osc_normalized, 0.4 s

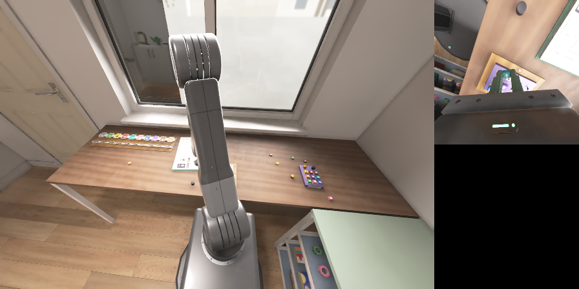R 363 64 67, 0 0 -100, 84 55 0, 17. Base. Camera -87 9 739, 71 7 -70, 10 -100 0

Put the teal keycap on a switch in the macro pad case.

[0.070, -0.259, -0.004, 0.010, 0.004, -0.450, 1.00, 0.000, 0.000, 0.000]
